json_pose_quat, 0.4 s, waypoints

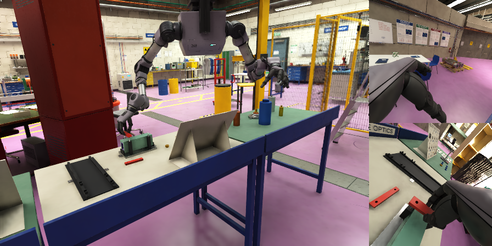R 188 -531 143, 1 -1 -100, 54 -84 1, 16, tips 15 30 124, 22 61 125, 5 61 125, -12 43 56, -28 40 51. L 459 262 427, 40 -63 -66, -92 -32 -24, 96, tips 15 12 123, 26 -105 124, 5 -106 125, -16 -106 122, -40 -102 103. Base. Camera 1521 -317 569, -95 11 -28, 13 99 -4
{"right": {"position": [0.188, -0.531, 0.143], "rotation": [0.006, 0.959, 0.283, 0.002], "gripper": 0.016, "thumb": [0.015, 0.030, 0.124], "index": [0.022, 0.061, 0.125], "middle": [0.005, 0.061, 0.125], "ring": [-0.012, 0.043, 0.056], "little": [-0.028, 0.040, 0.051]}, "left": {"position": [0.459, 0.262, 0.427], "rotation": [0.137, 0.716, -0.566, 0.386], "gripper": 0.096, "thumb": [0.015, 0.012, 0.123], "index": [0.026, -0.105, 0.124], "middle": [0.005, -0.106, 0.125], "ring": [-0.016, -0.106, 0.122], "little": [-0.040, -0.102, 0.103]}, "base": [0.000, 0.000, 0.000]}

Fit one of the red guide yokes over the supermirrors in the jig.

{"right": {"position": [0.188, -0.530, 0.137], "rotation": [0.006, 0.959, 0.282, 0.003], "gripper": 0.001, "thumb": [0.020, 0.067, 0.107], "index": [0.020, 0.042, 0.117], "middle": [0.005, 0.043, 0.116], "ring": [-0.012, 0.042, 0.057]}, "left": {"rotation": [0.136, 0.713, -0.566, 0.391]}}
